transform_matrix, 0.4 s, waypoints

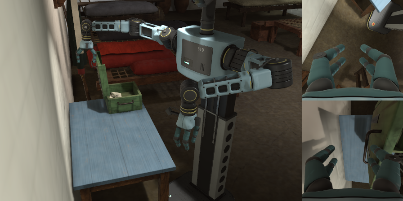R 348 -720 361, 11 -5 -99, -91 39 -12, 81, tips 19 -49 131, 19 48 131, -19 48 131, -19 -48 131. L 454 276 340, 0 0 -100, -96 -29 0, 35, tips 19 26 131, 19 -26 131, -19 -26 131, -19 26 131. Base. Camera 1121 873 1013, -56 -68 -48, -77 64 0
right matrix: -0.398 -0.911 0.111 0.348 -0.918 0.394 -0.051 -0.720 0.003 -0.122 -0.993 0.361; gripper: 0.081; thumb: 0.019 -0.049 0.131; index: 0.019 0.048 0.131; middle: -0.019 0.048 0.131; ring: -0.019 -0.048 0.131
left matrix: 0.294 -0.956 -0.002 0.454 -0.956 -0.294 0.000 0.276 -0.001 0.002 -1.000 0.340; gripper: 0.035; thumb: 0.019 0.026 0.131; index: 0.019 -0.026 0.131; middle: -0.019 -0.026 0.131; ring: -0.019 0.026 0.131
base: 0.000 0.000 0.000

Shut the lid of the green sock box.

right matrix: -0.397 -0.917 -0.028 0.332 -0.918 0.397 0.007 -0.714 0.005 0.029 -1.000 0.319; gripper: 0.078; thumb: 0.019 -0.046 0.131; index: 0.019 0.046 0.131; middle: -0.019 0.046 0.131; ring: -0.019 -0.046 0.131
left matrix: 0.294 -0.956 -0.002 0.454 -0.956 -0.294 -0.001 0.276 0.001 0.002 -1.000 0.340; index: 0.019 -0.025 0.131
